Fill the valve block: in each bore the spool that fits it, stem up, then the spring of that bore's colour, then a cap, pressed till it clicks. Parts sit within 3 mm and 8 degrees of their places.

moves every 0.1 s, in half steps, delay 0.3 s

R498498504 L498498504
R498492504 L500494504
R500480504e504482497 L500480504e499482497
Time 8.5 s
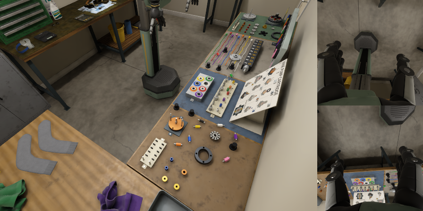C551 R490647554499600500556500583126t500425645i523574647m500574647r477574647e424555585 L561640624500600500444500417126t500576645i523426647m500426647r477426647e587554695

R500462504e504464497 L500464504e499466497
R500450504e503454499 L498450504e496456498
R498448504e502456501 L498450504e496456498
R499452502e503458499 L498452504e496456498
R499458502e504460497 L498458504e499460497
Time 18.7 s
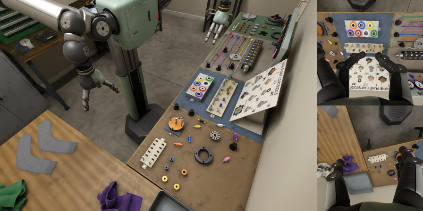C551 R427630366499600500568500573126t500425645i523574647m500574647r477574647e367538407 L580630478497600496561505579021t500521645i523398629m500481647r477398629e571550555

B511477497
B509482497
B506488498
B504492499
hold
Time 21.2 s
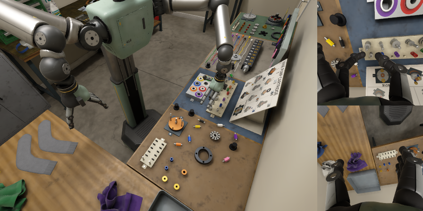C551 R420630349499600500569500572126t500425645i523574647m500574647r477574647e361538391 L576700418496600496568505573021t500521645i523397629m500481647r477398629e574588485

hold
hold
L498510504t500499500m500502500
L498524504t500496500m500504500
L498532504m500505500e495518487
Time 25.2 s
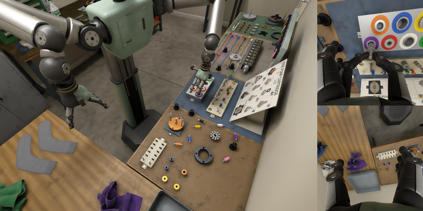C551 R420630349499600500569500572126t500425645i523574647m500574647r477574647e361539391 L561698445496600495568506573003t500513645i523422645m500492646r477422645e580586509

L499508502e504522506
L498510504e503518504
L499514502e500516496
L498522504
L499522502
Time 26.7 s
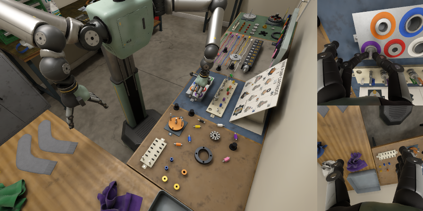C551 R420630349499600500569500572126t500425645i523574647m500574647r477574647e361538391 L561710445495600496568506573007t500514645i523422645m500490647r477422645e580596507

hold
Lt500503500i500492496m500496500r500492496
Lt500503500i500488493m500495500r500488493
L501490503i500482489m500496500r500482489
L503478499t500503500i500485491m500496500r500485491
L513472491i500489492m500497500r500489492
L529476478i500494495r500493495
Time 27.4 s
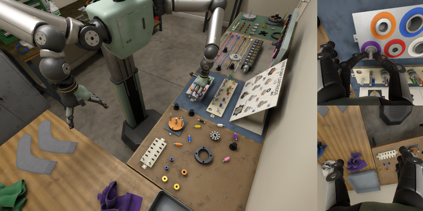C551 R420630349499600500569500572126t500425645i523574647m500574647r477574647e361538391 L561709445495600496568506573016t500518645i523411638m500484647r477411638e580595507

L546484465i500496497e497490474
L561492454e494490459
L565494450499500497500
L559496453
L550496462
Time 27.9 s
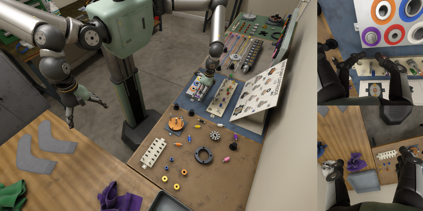C551 R420630349499600500569500572126t500425645i523574647m500574647r477574647e361538391 L573704435495600496568506573021t500520645i523397629m500482647r477398629e579592502

L537496474
L523496485
hold
L502500501
hold
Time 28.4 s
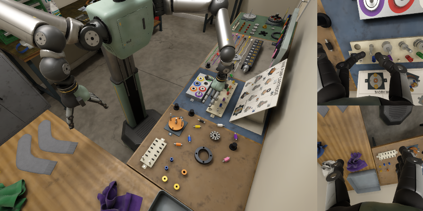C551 R420630349499600500569500572126t500425645i523574647m500574647r477574647e361538391 L583703427496600496568506573021t500520645i523398629m500482647r477398629e577593494

hold
L498512504t500499500m500501500
L500526504t500496499i500501501m500506498r500501501
L501532503t500499500i500500499m500502500r500500499
L500528500t500496500m500504500
L498520504t500496501m500503501
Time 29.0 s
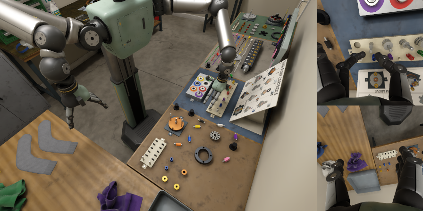C551 R420630349499600500569500572126t500425645i523574647m500574647r477574647e361538391 L583705427496600496568506573020t500520645i523398629m500482647r477398629e577595493

L500508504t500496500i500498498m500504500r500498498
Lt500495500m500505500
Lt500495500m500505500
L499500502t500495500m500505500
Lt500499499m500502499
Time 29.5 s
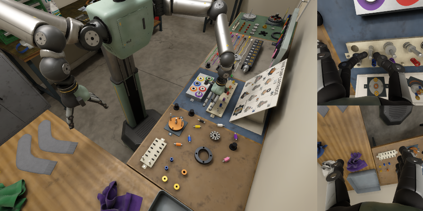C551 R420630349499600500569500572126t500425645i523574647m500574647r477574647e361538391 L583711427496600496568506573010t500515645i523401633m500487647r477401633e577598492

Lt500497498i500498498m500507497r500498498
Lt500496498i500501501m500508496r500501501
Lt500495498i500504503m500508497r500503503
L500496504i500504503r500504503
L498492504i500504503r500504503
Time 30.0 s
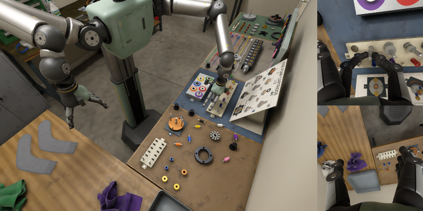C551 R420630349499600500569500572126t500425645i523574647m500574647r477574647e361538391 L583711427496600496568506573005t500513645i523401633m500490647r477401633e577598492

L499480502i500505503r500503502
L499468502i500505503r500504503
Re503500495 L498456508e502470505
L493450514500496500500i500505503r500504502
L483456539500492500500i500505503r500501501
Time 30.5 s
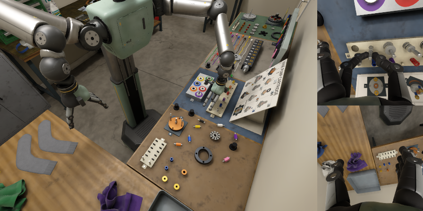C551 R420630349499600500569500572126t500425645i523574647m500574647r477574647e361538391 L583708427496600496568506573005t500513645i523409638m500490647r477407637e577596493

L473468565500490500500
L464480582499488502500i500503502r500502501
L461488588499488502500r500500499
L461494588499488502500e505494580
L464494578500488500500r500502501
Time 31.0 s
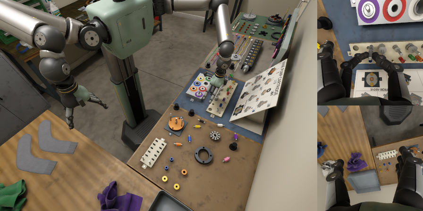C551 R420630349499600500569500572126t500425645i523574647m500574647r477574647e360539391 L578698439497600495563506578005t500513645i523415641m500490647r477409639e580589507

L470496561502490501500r500505503
L480496541
L489498522500498500500
L498498508500498500500
hold
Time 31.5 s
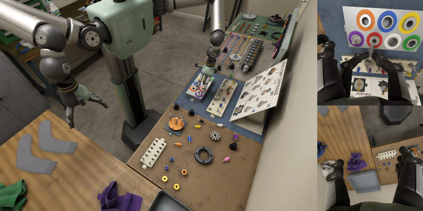C551 R420630349499600500569500572126t500425645i523574647m500574647r477574647e361539391 L570697456497600495556506583005t500513645i523415642m500490647r477413641e580589525

L499498502
L499500502
L499508502
L499516502
L499516502499500502500
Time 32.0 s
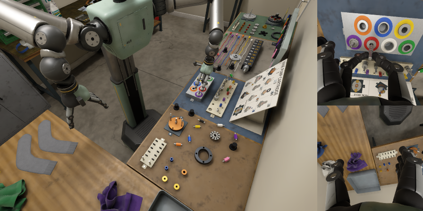C551 R420630349499600500569500572126t500425645i523574647m500574647r477574647e361539391 L569697458497600495555506583005t500513645i523415642m500490647r477415642e580589526

L499512502
L499510502
L498510504
L498514504
L499520502
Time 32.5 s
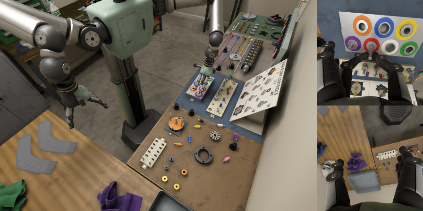C551 R420630349499600500569500572126t500425645i523574647m500574647r477574647e361539391 L569701458496600494555507583005t500513645i523415642m500490647r477415642e580591525

L499522502
L499524502
L499520502
L499516502t500496499m500506498e502502487
L498510504t500499499m500502499e501500489
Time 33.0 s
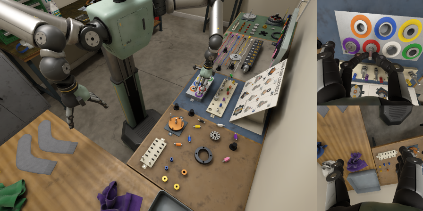C551 R420630349499600500569500572126t500425645i523574647m500574647r477574647e361539391 L569706458496600495555507583005t500513645i523415642m500490647r477415642e581594524

L499506502t500501500m500499500
L499502502
Lt500501500m500499500
Lt500501500
Lt500502500m500498500
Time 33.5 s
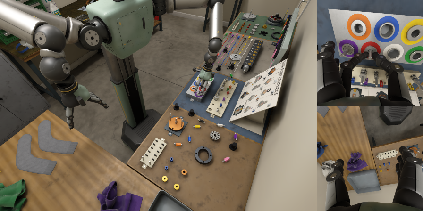C551 R420630349499600500569500572126t500425645i523574647m500574647r477574647e361538391 L569710458496600495555507583007t500514645i523415642m500489647r477415642e581595522

hold
Lt500501500i500497498m500498500r500497498
Li500490493r500490494
Li500487491r500487491
Li500487491r500488491
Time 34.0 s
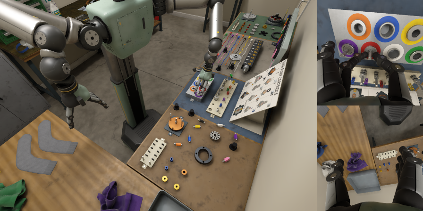C551 R420630349499600500569500572126t500425645i523574647m500574647r477574647e361538391 L569710458496600494555507583011t500516645i523415642m500487647r477415642e581595523

Li500491493r500491493
Li500494495r500494495
Lr500496497
L498498499t500503500m500497500
hold
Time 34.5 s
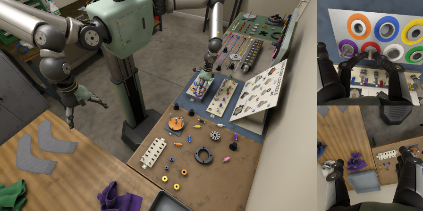C551 R420630349499600500569500572126t500425645i523574647m500574647r477574647e361538391 L569710458496600494555507583011t500516645i523400632m500486647r477400631e581595523

L500490500
L502478501500502500500t500503500m500497500
L512472490500504500500
L528478476501508498500
L545486458501510498500
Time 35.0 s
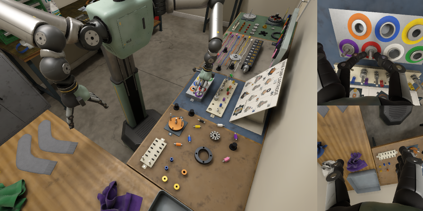C551 R420630349499600500569500572126t500425645i523574647m500574647r477574647e361538391 L570708457496600494555507583017t500518645i523398630m500484647r477397629e581594523

L556492445501512498500
L560494442501514498500
L556496445500514500500e494492435
L546496456500512500500e493498443
L536496468501508498500e496502458
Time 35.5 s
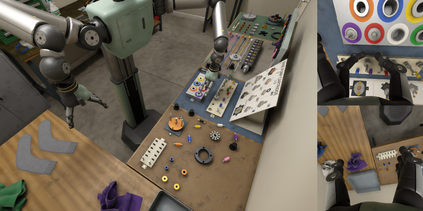C551 R420630349499600500569500572126t500425645i523574647m500574647r477574647e361538391 L580704447497600495562506578020t500520645i523398630m500482647r477397629e581592512

L520498481e495502469
hold
L502498501
hold
hold
